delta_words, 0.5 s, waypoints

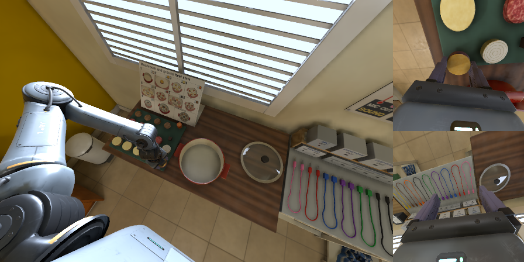R 552 361 -75, 0 100 0, -88 0 48, 94. L -194 734 163, 0 100 0, 63 0 78, 52. Base. Head 29 64. Camera 1557, 0 90 44, 100 0 0

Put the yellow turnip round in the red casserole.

R up 1 L right 40 up 90 tipaway 0 close 5 B500500500
